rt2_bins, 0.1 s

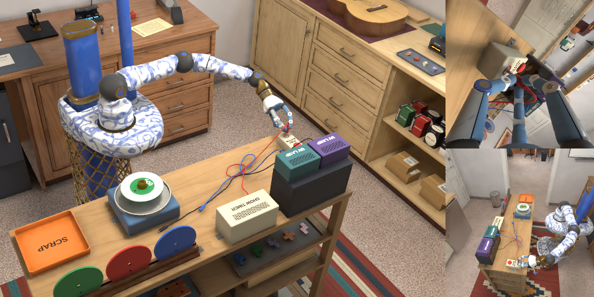R 518 529 84, 89 -12 -45, 45 2 89, 14, tips 0 -15 147, 10 7 148, -15 6 150. Base. Camera 1575 -841 1385, -55 53 -64, 66 75 5

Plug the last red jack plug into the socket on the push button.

0 128 128 127 128 128 128 255 128 128 128 128 128 128 128 128 128 128 128 128
